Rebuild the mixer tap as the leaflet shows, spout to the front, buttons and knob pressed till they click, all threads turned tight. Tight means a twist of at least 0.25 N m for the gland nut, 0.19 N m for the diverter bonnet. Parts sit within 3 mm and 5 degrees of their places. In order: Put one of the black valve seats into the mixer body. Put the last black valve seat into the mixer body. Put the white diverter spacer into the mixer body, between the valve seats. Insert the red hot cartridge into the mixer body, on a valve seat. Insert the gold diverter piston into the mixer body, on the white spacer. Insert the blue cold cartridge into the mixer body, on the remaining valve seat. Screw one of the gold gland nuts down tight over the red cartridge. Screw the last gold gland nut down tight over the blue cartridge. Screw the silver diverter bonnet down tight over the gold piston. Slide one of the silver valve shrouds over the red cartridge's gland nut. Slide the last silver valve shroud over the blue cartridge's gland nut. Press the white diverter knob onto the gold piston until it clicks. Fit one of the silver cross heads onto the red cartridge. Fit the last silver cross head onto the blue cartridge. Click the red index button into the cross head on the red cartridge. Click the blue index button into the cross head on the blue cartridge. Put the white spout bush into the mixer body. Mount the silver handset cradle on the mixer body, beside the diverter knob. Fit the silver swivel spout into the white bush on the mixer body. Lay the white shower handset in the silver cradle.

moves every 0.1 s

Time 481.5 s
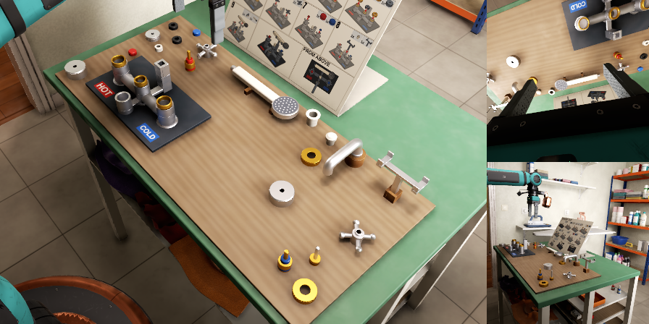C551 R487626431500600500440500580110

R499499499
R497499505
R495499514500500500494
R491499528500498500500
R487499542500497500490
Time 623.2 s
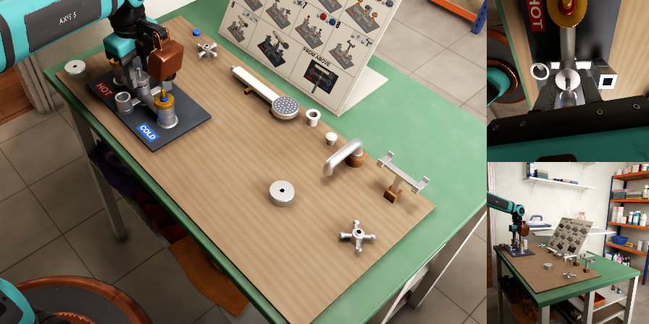C551 R451676452500600500567500574037

R500499499500570500500
R500499499500570500500
R500499499500565500500
R500499499500547500500
R500499499500526500510
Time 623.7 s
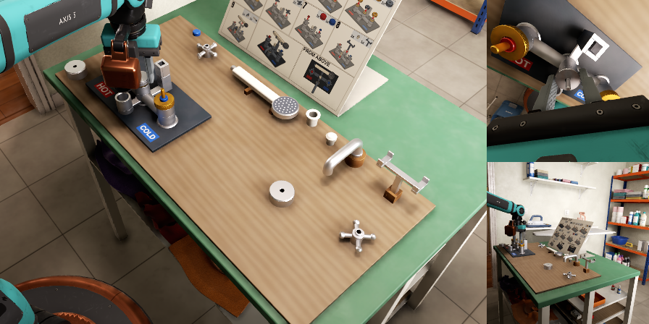C551 R451676452500600500600500490037

R500499499500510500509
hold
hold
R500498499500496500500
R500498499500478500500
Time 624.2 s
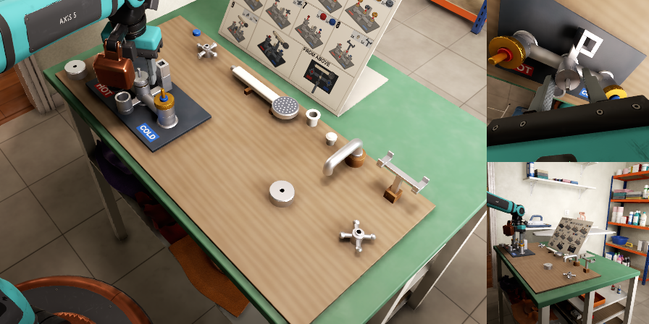C551 R451676452500600500598500482046

R500499499500457500500
R500499499500440500500
R500499499500433500500
R500499499500431499500
R500499499500431499500
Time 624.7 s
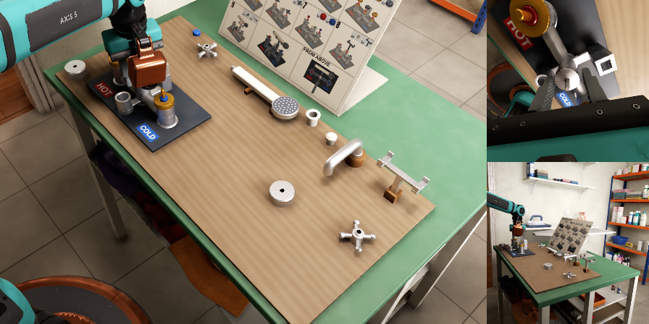C551 R451676452500600500584500554046

R499499498501431500500
R499498498500431500500
R500498498500431500500
R500498499500431500500
R500499499501431500500
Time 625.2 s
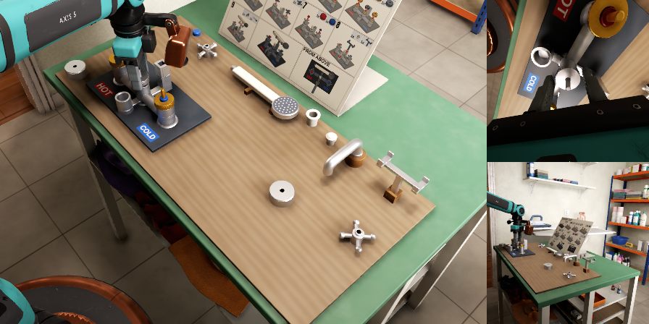C551 R451676452500600499503501600046

R500499499501431500500
R500499499501431500500
R500499499500431500500
R500499499500431500500
R499499499500431500500
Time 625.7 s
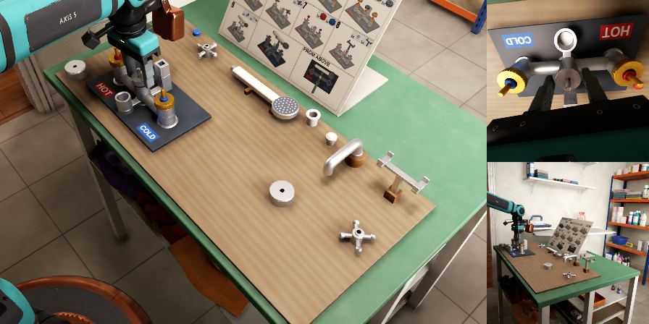C551 R451676452500600500419500558046

R499498499500431500500
R499498499500431500500
R500499499500431500500
R500499499500431501500
R500499499500431501500
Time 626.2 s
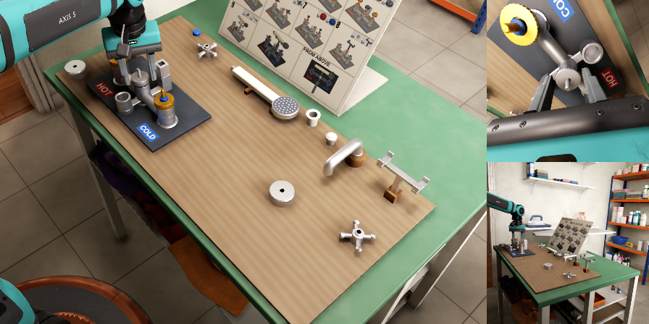C551 R451676452500600500406500465046

R500499499500431501500
R500499499500431500500
R500499498500431500500
R500498498500431500500
R500498499500431500500
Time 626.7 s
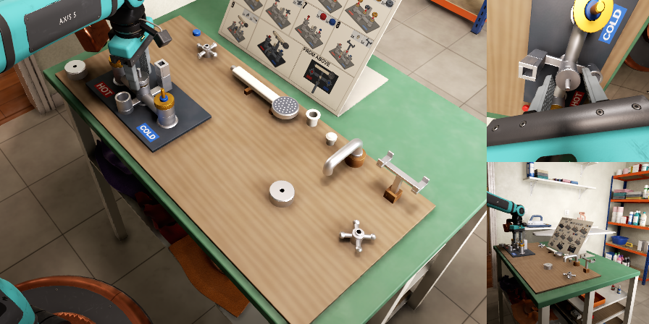C551 R451676452500600500477500403046

R500499499500431500500
R500499499500430500500
R500499499500430500500
R500499499500434500500
R499499499500453500500
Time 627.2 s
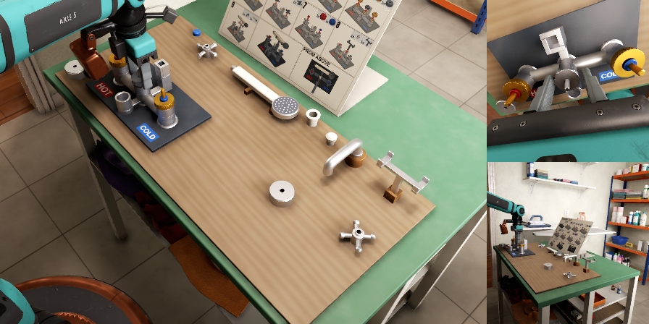C551 R451676452500600500568500426046

R499499499500474500500
hold
R500498499500498500481
hold
hold
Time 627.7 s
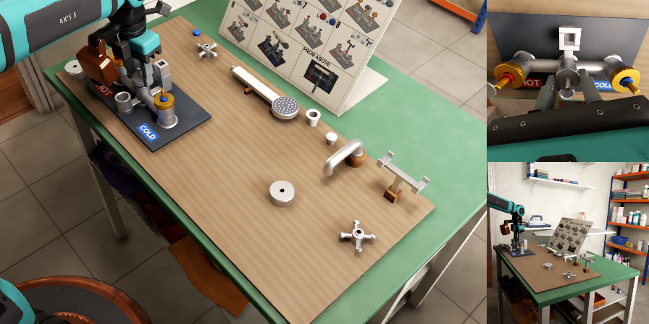C551 R451676452500600500583500444036

hold
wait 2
R500499499500522500500
R500499499500544500500
R500499499500562500500
R500499499500568500500
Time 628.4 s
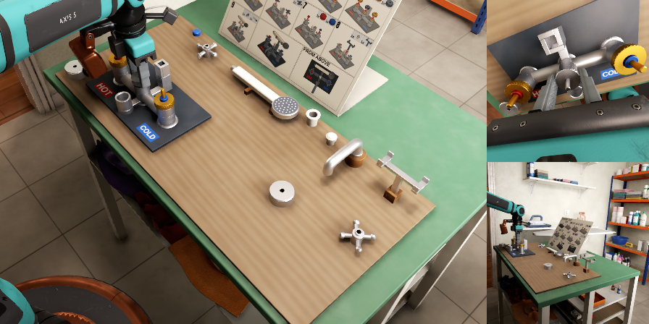C551 R451676452500600500549500413036

R500499499500569500500
R500499499500569500500
R500499499500569500500
R500499499500569500500
R500499499500570500500
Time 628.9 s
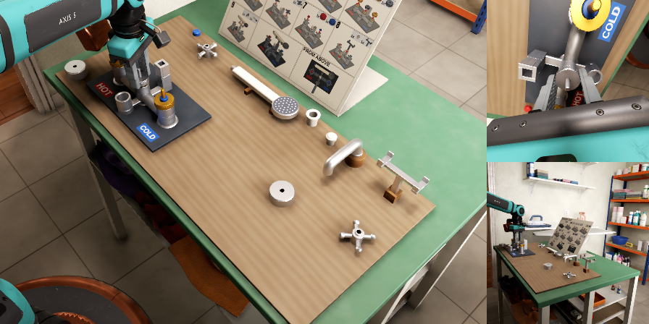C551 R451676452500600500455500411036

R500499499500570500500
R500499499500569500500
R500499499500569500500
R500499499500569500500
R500499499500569500500
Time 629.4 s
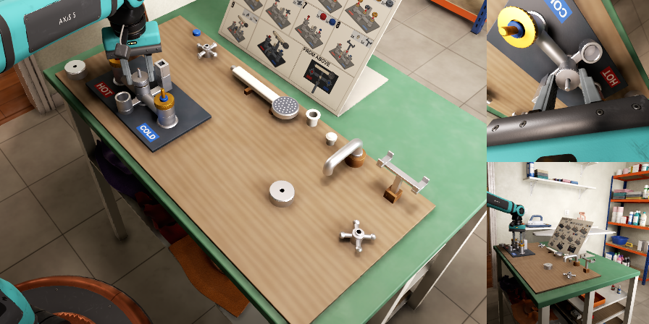C551 R451676452500600500401500488036

R501499499500569500500
R501499499500569500500
R501499499500570500500
R501499499501570500500
R501499499501569500500
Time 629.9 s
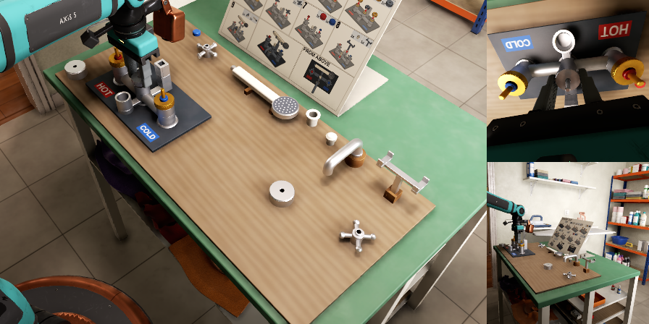C551 R451676452500600500435500576036

R501499499500569499500
R501499499500569499500
R501499499500569499500
R501499499500569499500
R501499499500569499500
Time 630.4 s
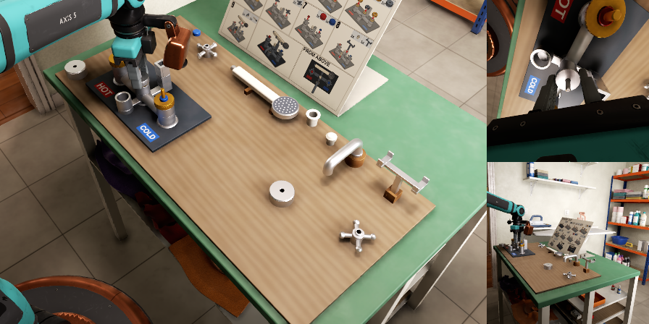C551 R451676452500600500526500597036

R501499499500569499500
R501499499500570499500
R501499499500570500500
R501499499500569500500
R501499498500569500500
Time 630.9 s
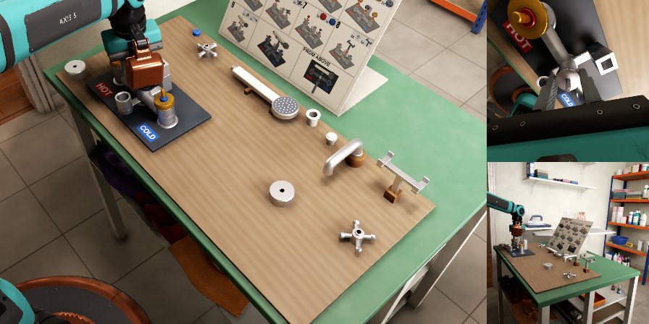C551 R451676452500600500595500532036

R501499498500565500500
R501499498500548500500
R501499498500527500510
hold
hold
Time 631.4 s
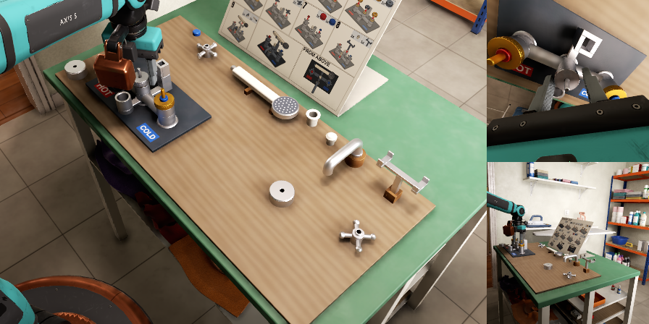C551 R451676451500600500598500481046

hold
R499498499500496500500
R499498499500477500500
R499499499500456500500
R500499499500439500500
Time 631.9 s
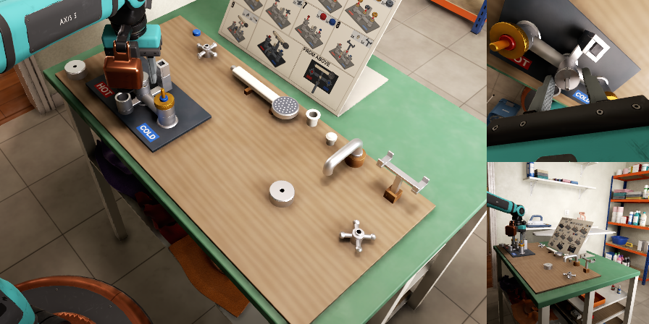C551 R451676451500600500600500509046

R500499499500433499500
R500499499500431499500
R500499499500431499500
R500499499500430500500
R500499499500430500500
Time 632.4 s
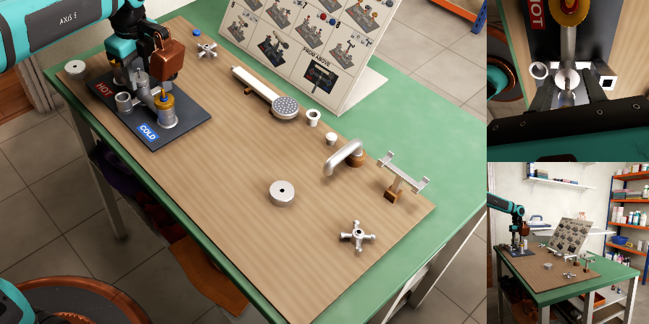C551 R451676452500600500549500587046

R499498499500430500500
R499498499500431500500
R499498499501431500500
R500499499501431500500
R500499498501430500500
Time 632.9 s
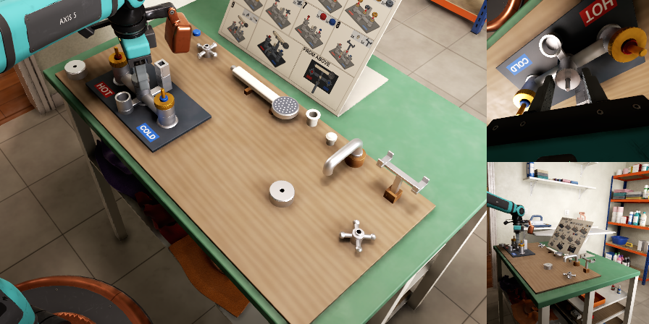C551 R451676452500600500454500589046

R500499498500430500500
R500499499500430500500
R500499499500430500500
R500499499500431500500
R500498499500431500500
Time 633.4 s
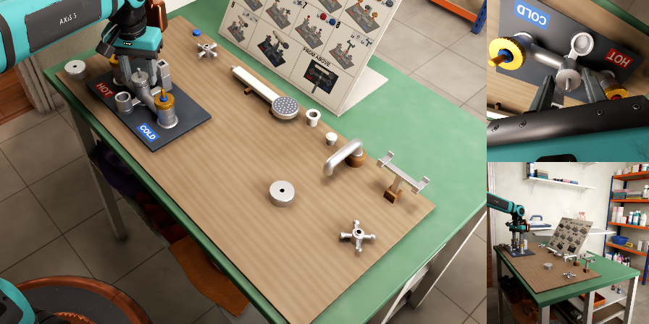C551 R451676452500600500401500511046

R500498499500431500500
R500498499500430501500
R500499499500430501500
R500499499500430501500
R499499499500431500500
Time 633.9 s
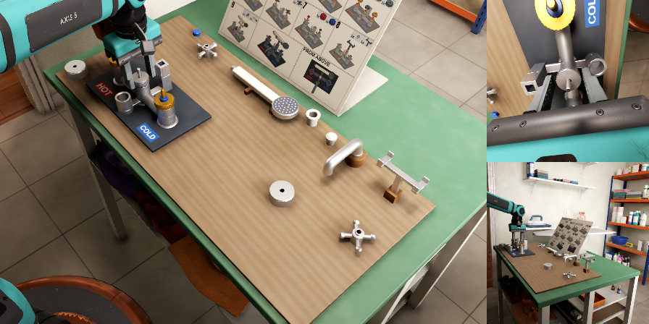C551 R451676452500600500436500423046

R499499499500431500500
R499499499500431500500
R500499499500430500500
R500499499500430500500
R500499499500434500500
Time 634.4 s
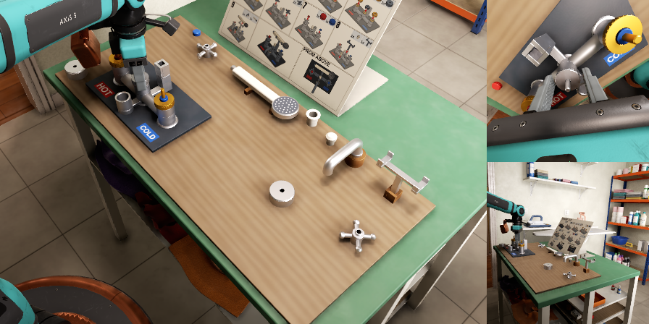C551 R451676452500600500529500404046

R500498499500452500500
hold
hold
R500499498500498500481
hold
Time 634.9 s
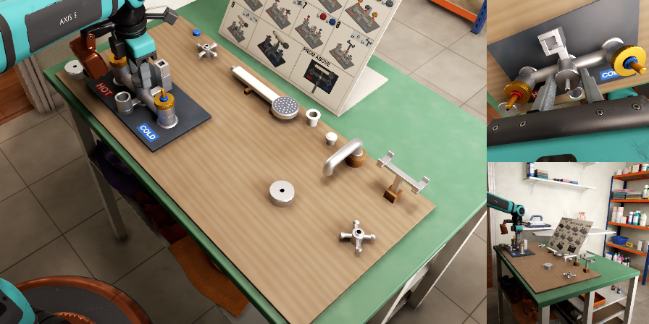C551 R451676452500600500558500418037

hold
R500499498
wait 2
R500499498500522500500
R500499498500544500500
R500499498500563500500
R500499498500569500500
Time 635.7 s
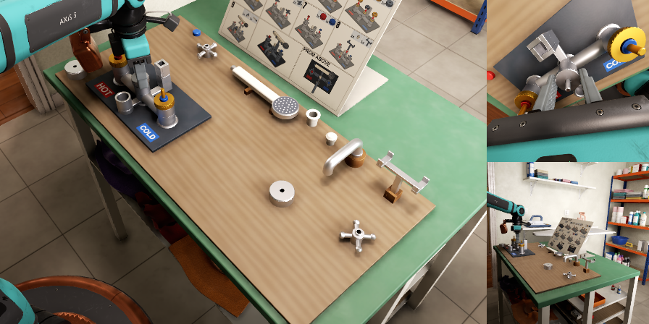C551 R451676452500600500525500403037

R500499498500570500500
R500499498500570500500
R500499499500570500500
R500499499500570500500
R500499499500570500500
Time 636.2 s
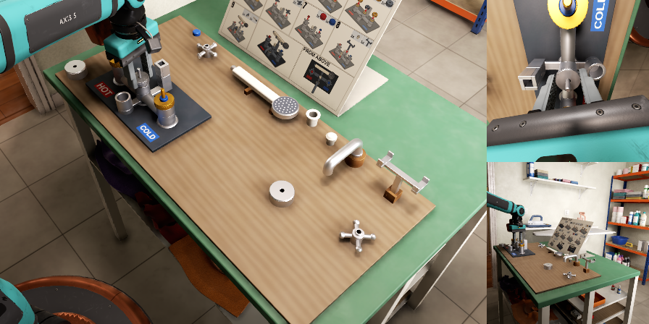C551 R451676451500600500433500426037

R500499499500570500500
R500499499500570500500
R500499499500570500500
R500499500500569500500
R501499500500569500500
